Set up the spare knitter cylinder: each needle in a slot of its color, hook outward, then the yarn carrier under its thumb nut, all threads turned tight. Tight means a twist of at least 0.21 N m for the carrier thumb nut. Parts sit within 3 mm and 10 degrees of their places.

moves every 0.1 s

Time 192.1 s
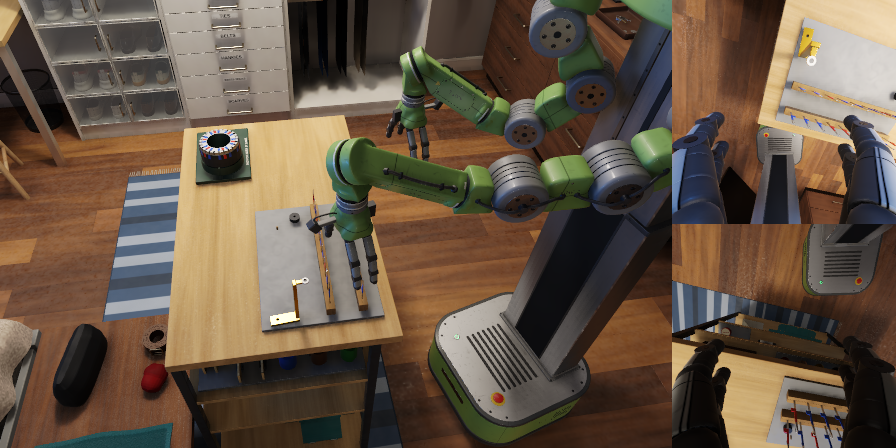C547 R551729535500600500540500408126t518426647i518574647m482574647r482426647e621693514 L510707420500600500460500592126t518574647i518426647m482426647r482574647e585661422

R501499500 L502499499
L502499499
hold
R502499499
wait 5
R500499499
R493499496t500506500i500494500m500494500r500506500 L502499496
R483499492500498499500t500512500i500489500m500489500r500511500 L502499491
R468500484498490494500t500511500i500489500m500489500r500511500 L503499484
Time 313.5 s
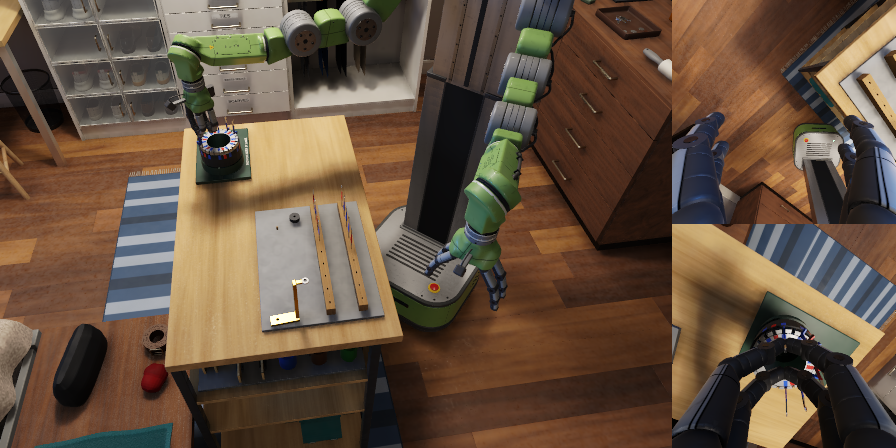C547 R405732556500600502437499578000t519496646i518507645m482504645r482495645e475670582 L569716410500600500418500557126t518574647i518426647m482426647r482574647e594669480

R497508499t500519489i500472483m500472483r500528483
R497505499t500507497i500490496m500490496r500510496
Rt500499500i500501500m500501500r500499500
Rt500499500i500501500
Rt500498499i500501499m500501499r500499499
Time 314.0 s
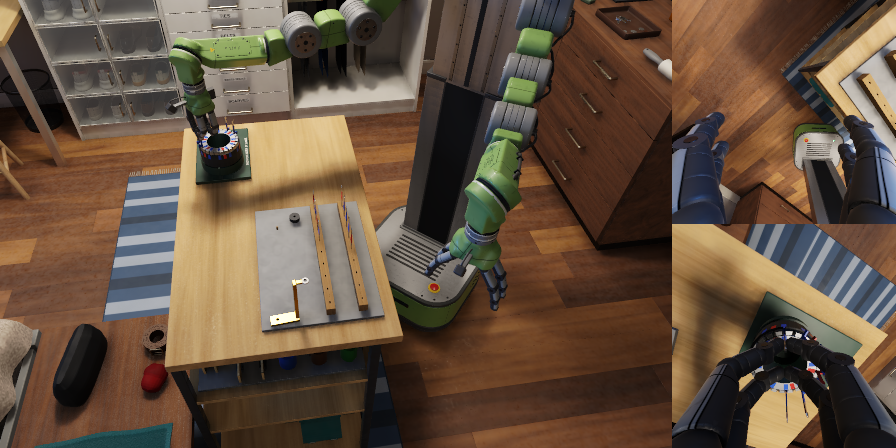C547 R405734556500600502437499578000t518494646i518509646m482506646r482493646e475671582 L569716410500600500418500557126t518574647i518426647m482426647r482574647e594669480

Rt500498499i500502499m500501499r500499499
Rm500502500r500499500
Rt500499500i500502500r500499500
R497501499t500497500i500505501m500504500r500497500
R497493499t500494500i500508501m500506500r500495500
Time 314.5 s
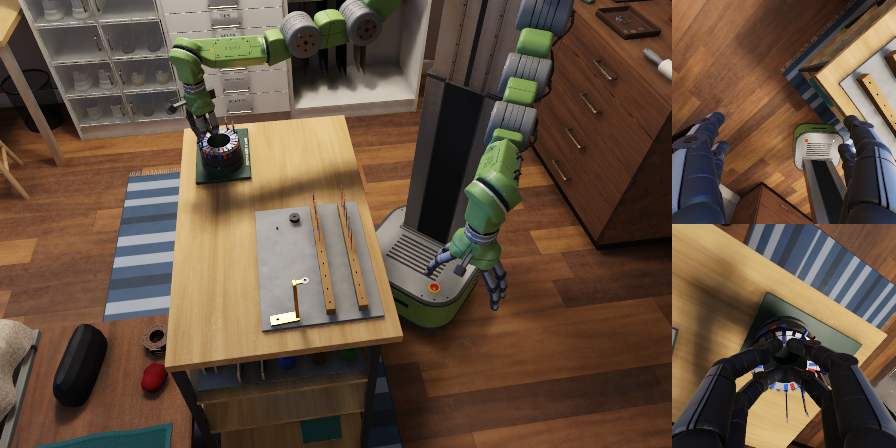C547 R405733556500600502437499577003t518492646i518511645m482508646r482491646e475670582 L569716410500600500418500557126t518574647i518426647m482426647r482574647e594669480

R499484497t500495501r500495501
R509475490500502500500t500496501i500502501m500504501r500496501
R523473480500506499500i500498501
R539482468500514499500
R551494458501523499500
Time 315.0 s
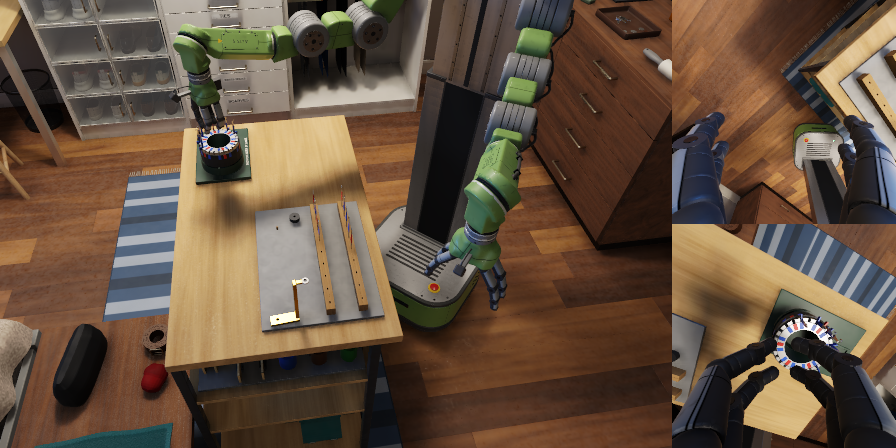C547 R414722549500600501445499583015t518485646i518516647m482514647r482486646e482670579 L569716410500600500418500557126t518574647i518426647m482426647r482574647e594669480

R557503453501531499500
R557508451500536499500
R557511451499538499500
R556512452499538499500r500499500
R555512452500538499500
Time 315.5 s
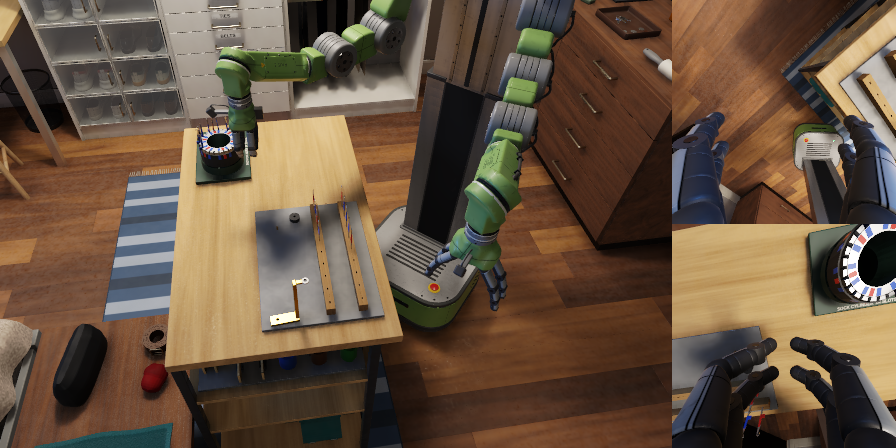C547 R445724523500600501504499600014t518485646i518515647m482514647r482486646e499681571 L569716409500600500418500557126t518574647i518426647m482426647r482574647e594669480

R554512452500537499500
R553511452500537500500
R552511453500538500500
R552511453499538499500
R551512454499538499500
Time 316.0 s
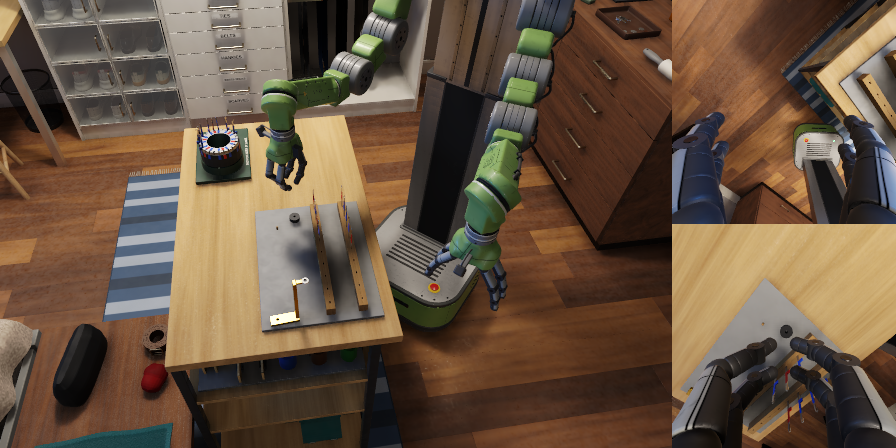C547 R473729498500600501566499575014t518485647i518515647m482514647r482485646e510688560 L569716409500600500418500557126t518574647i518426647m482426647r482574647e594669480

R550512455499538500500
R550511455500537500500
R551511456500533500500
R550510457499527500500
R546509462499518500500
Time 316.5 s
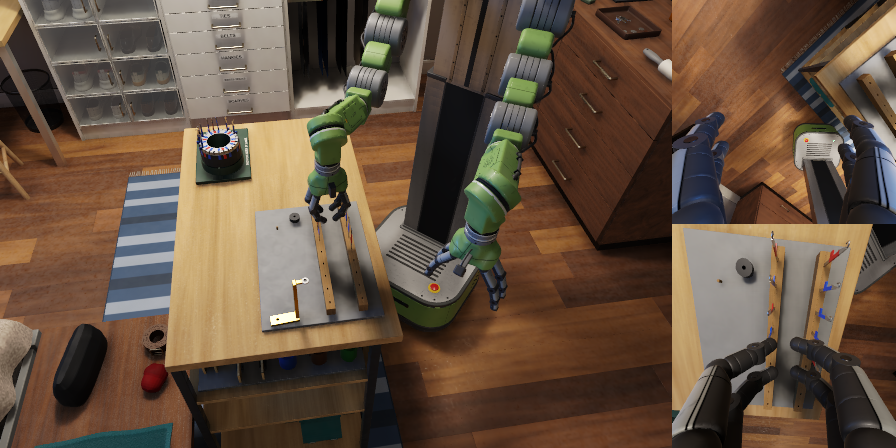C547 R497734476500600501596500527014t518485647i518515647m482514647r482485646e520687545 L569716409500600500418500557126t518574647i518426647m482426647r482574647e594669480

R538508469499509499500
R526506479
R515504487
R506502493499500500500
hold
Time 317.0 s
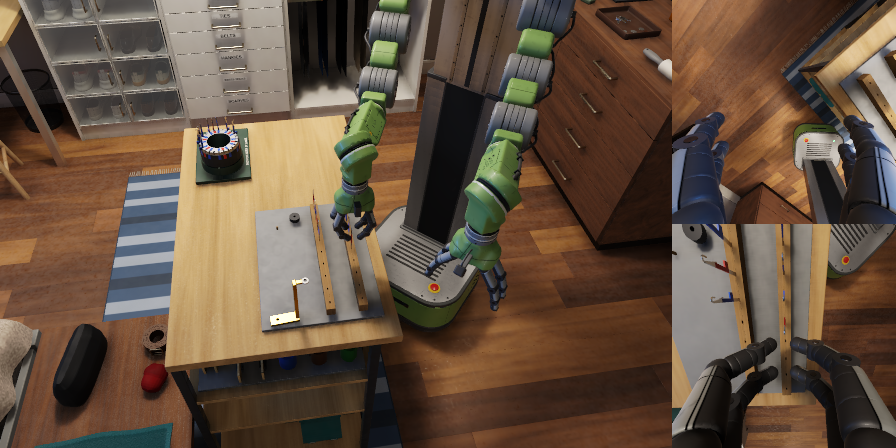C547 R513736463500600501599500515014t518485647i518515647m482514647r482485646e526683538 L569716409500600500418500557126t518574647i518426647m482426647r482574647e594669480

hold
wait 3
R499501500
hold
hold
hold
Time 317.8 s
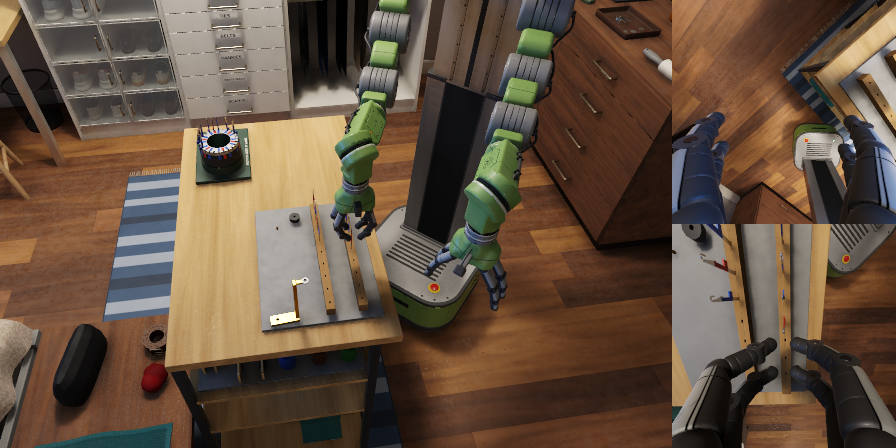C547 R513736463500600500599500515014t518485647i518515647m482514647r482485646e526683538 L569716409500600500418500557126t518574647i518426647m482426647r482574647e594669480

R499513502
R499524505
R499525505
R499517503t500503500i500496500m500497500r500502500
R499510502t500505500i500494500m500495500r500504500
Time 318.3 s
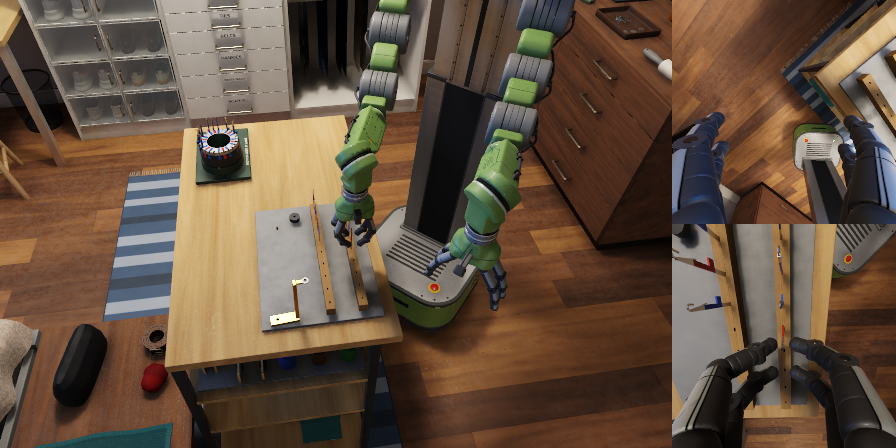C547 R513745465500600500599500515011t518487647i518513647m482513647r482486646e526686540 L569716409500600500418500557126t518574647i518426647m482426647r482574647e594669480

Rt500505500i500494500m500495500r500504500
Rt500505500i500494499m500495500r500505500
Rt500505500i500494499m500495500r500505500
Rt500505500m500495500r500505500
Rt500499500i500499500m500496500r500505500
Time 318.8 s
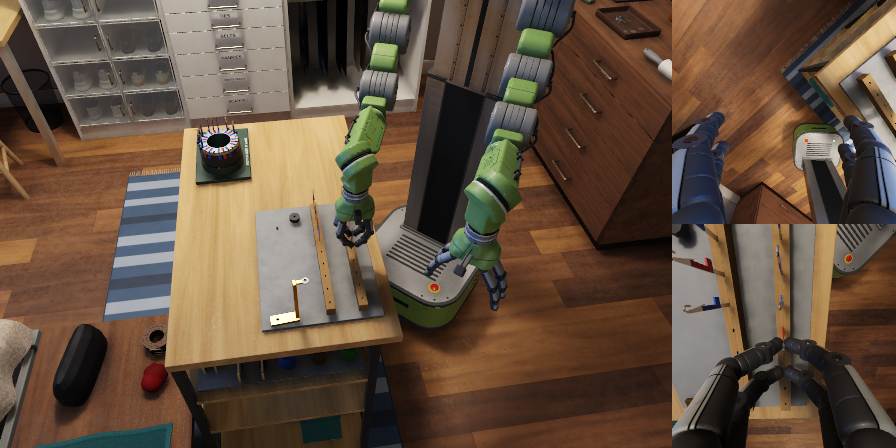C547 R513745465500600500599500515000t518493647i518508647m482506647r482492647e526687541 L569716409500600500418500557126t518574647i518426647m482426647r482574647e594669480

Rt500505497i500492496m500493496r500506497
Rt500516492i500477488m500479488r500520489
Rt500525485i500466477m500467477r500532478
Rt500527483i500463474m500465474r500535475
R499500500
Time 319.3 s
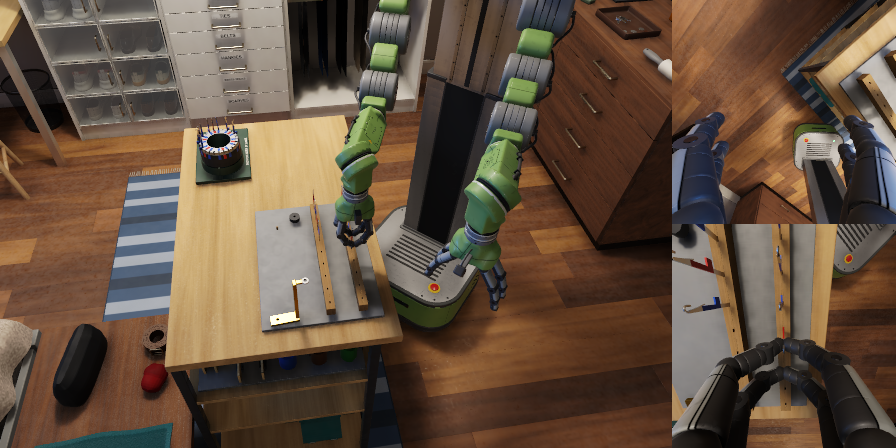C547 R513745465500600500599500515000t519494646i518506646m482504645r482494645e526687541 L569716409500600500418500557126t518574647i518426647m482426647r482574647e594669480

R499499500t500525484m500466475
R498494500
R498489499
R498483499
R498477500
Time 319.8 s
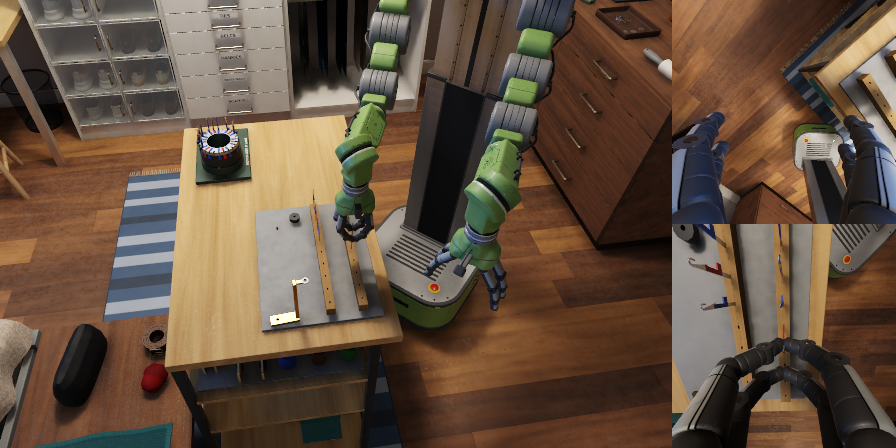C547 R513738465500600500599500515000t519494646i518506646m482504645r482494645e526686540 L569716409500600500418500557126t518574647i518426647m482426647r482574647e594669480

R495466504
R489459510501501500500
R475460522501503500500
R463467535501505499500
R454477544501508499500
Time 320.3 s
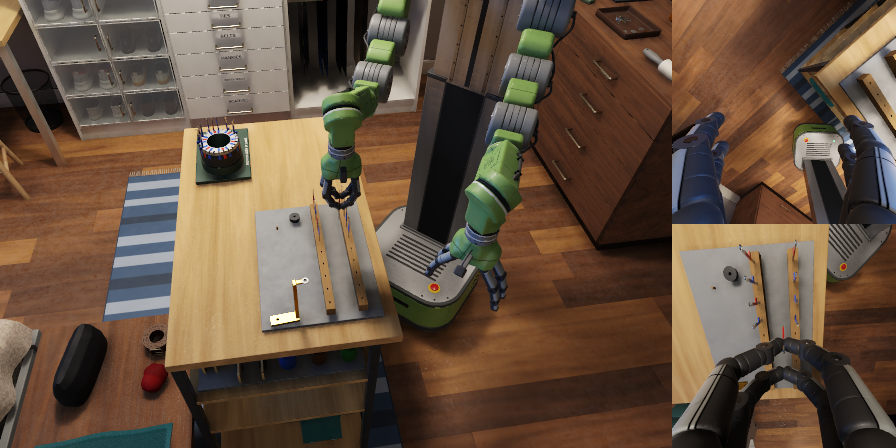C547 R503719476500600499599500510000t519494646i518506646m482504645r482494645e522683545 L569716409500600500418500557126t518574647i518426647m482426647r482574647e594669480

R449485548501511500500
R447490549501512500500
R448492549501512500500
R448493549501513500500
R448494549501513500500
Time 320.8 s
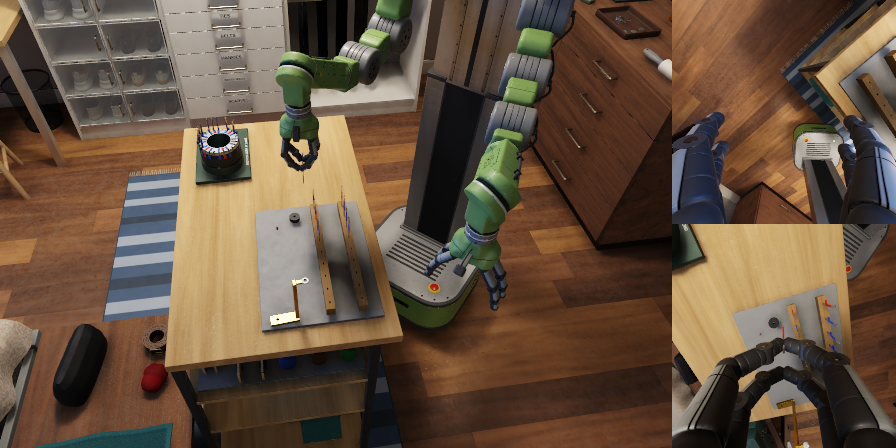C547 R477713503500600499599500488000t519494646i518506646m482504645r482494645e514680562 L569716410500600500418500557126t518574647i518426647m482426647r482574647e594669480

R448494549502512500500
R447494550502512500500
R447494550501513500500
R448494550501513500500
R448493550501512500500
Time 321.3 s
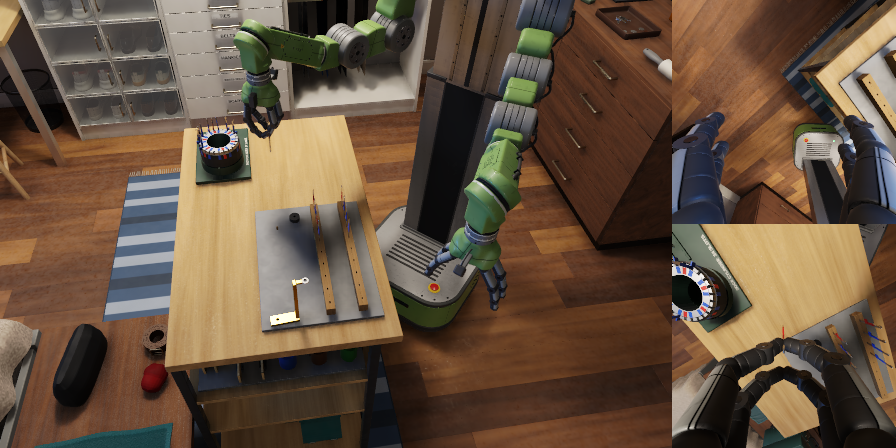C547 R452708530500600499594499466000t519494646i518506646m482504645r482494645e506675575 L569716410500600500418500557126t518574647i518426647m482426647r482574647e594669480

R448493549501512500500
R448494549501512501500
R448495549501512501500
R449497549500511500500
R451500547500510500500
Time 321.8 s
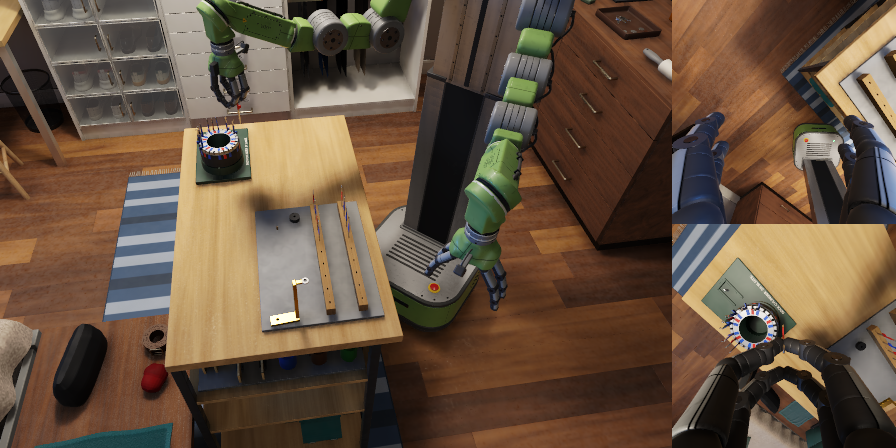C547 R427704557501600499585499447000t519494646i518506646m482504645r482494645e492670584 L569716410500600500418500557126t518574647i518426647m482426647r482574647e594669480

R458508540501507501500
R467516530501504501500
R480528516500502501500
R491536505500501501500
R497533500
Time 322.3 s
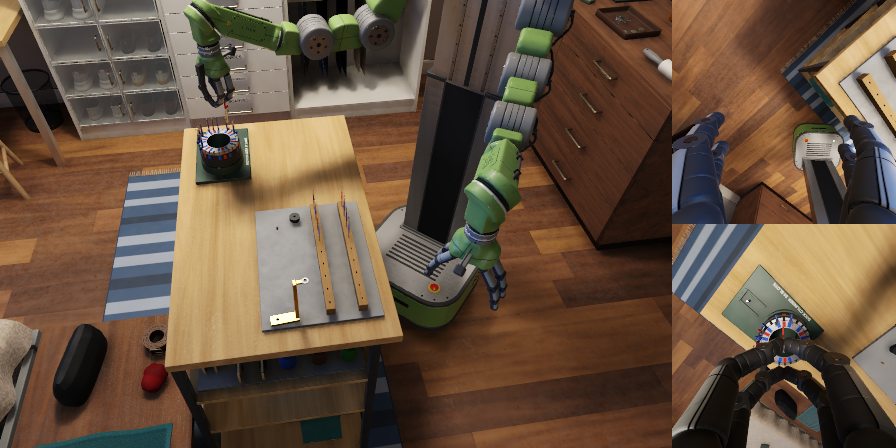C547 R416715569500600499582499442000t519494646i518506646m482504645r482494645e484676589 L569716410500600500418500557126t518574647i518426647m482426647r482574647e594669480

R498523498
R498513498
hold
R498503500
hold
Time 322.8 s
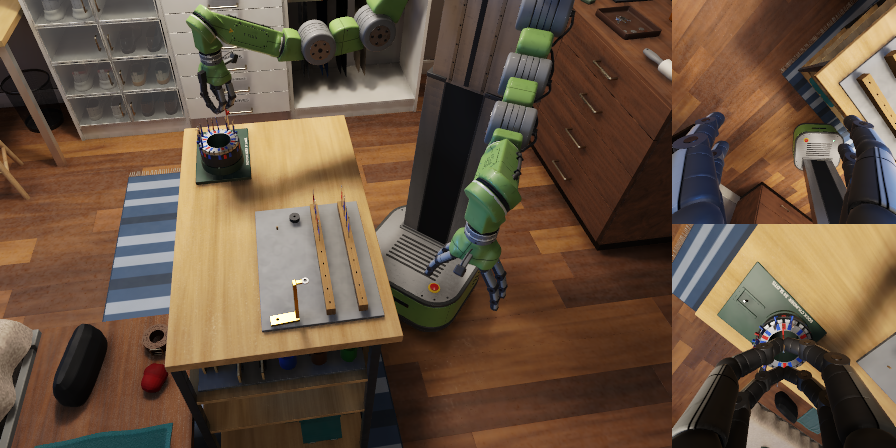C547 R417719569500600500582500442000t519494646i518506646m482504645r482494645e485680589 L569716410500600500418500557126t518574647i518426647m482426647r482574647e594669480

hold
R498504500t500525485i500463473
R499505502500500499500
R500506504499500498500
R499506503
R499508502e508499502 Le504503500
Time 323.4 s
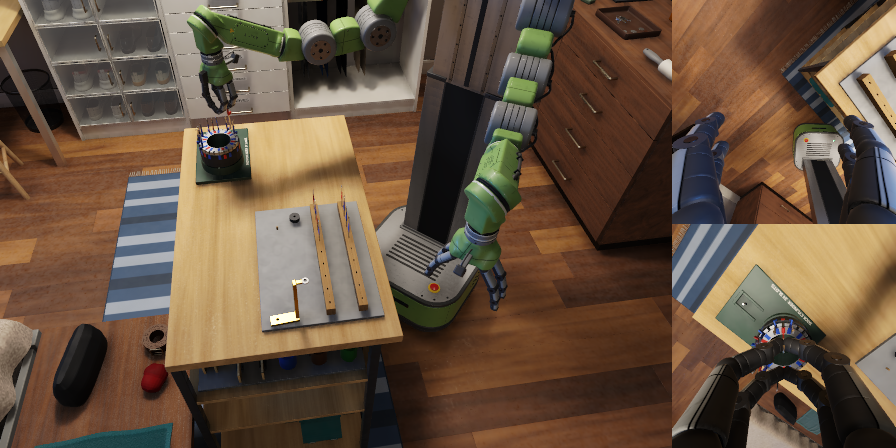C547 R417720570501600499582498442000t519494646i518506646m482504645r482494645e485681590 L569716410500600500418500557126t518574647i518426647m482426647r482574647e594669480

R498508500
R498508500
R497508499
R497508499
R497507498
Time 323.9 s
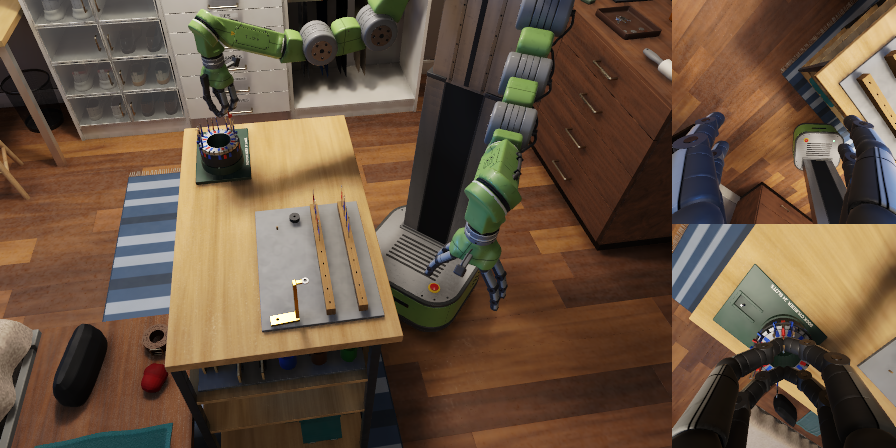C547 R418723570501600499582498442000t519494646i518506646m482504645r482494645e486682591 L569716410500600500418500557126t518574647i518426647m482426647r482574647e594669480

hold
hold
hold
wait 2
R497504499
hold
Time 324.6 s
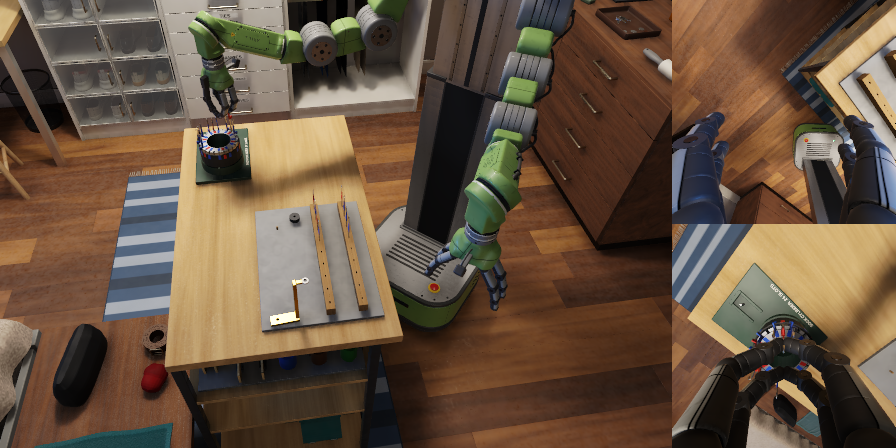C547 R418724570501600499582498442000t519494646i518506646m482504645r482494645e486682591 L569716410500600500418500557126t518574647i518426647m482426647r482574647e594669480

hold
hold
R497505499
R497509499
R497513499
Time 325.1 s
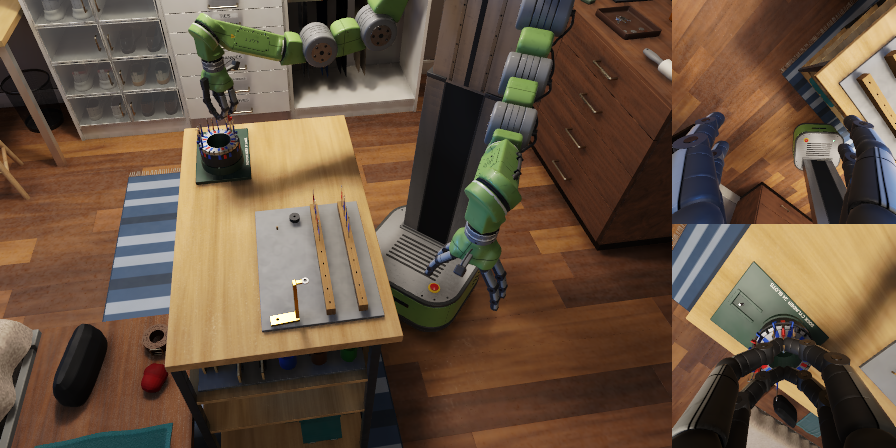C547 R417726570501600499582498442000t519494646i518506646m482504645r482494645e486683591 L569716410500600500418500557126t518574647i518426647m482426647r482574647e594669480

R497515499
R498512499
R498509500t500519489i500470481m500473483r500527483
Rt500507497i500489495m500490495r500510495
Rt500499500i500501500m500501500r500499500
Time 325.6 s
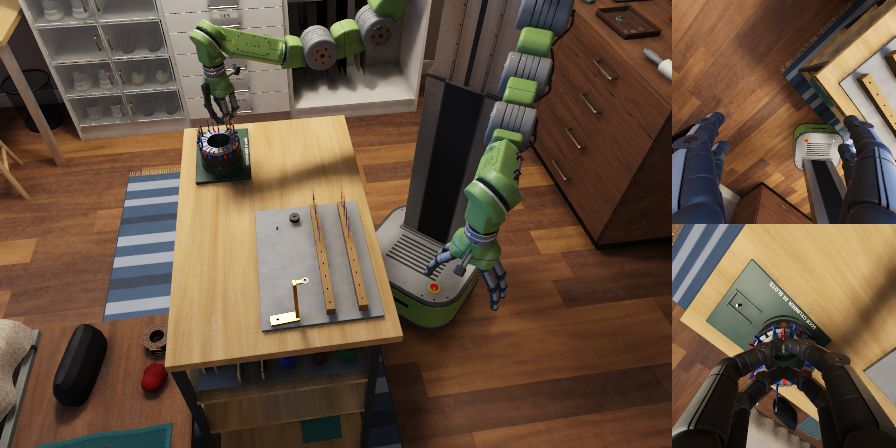C547 R417730570501600499582498442000t518493646i518507647m482505646r482493646e486685591 L569716410500600500418500557126t518574647i518426647m482426647r482574647e594669480

Rt500499500i500501500m500501500
Rt500499500i500501500m500501500r500499500
Rt500498499i500501499m500501499r500499499
Ri500502499m500501499
hold
R498502498t500497500i500504500m500504500r500497500
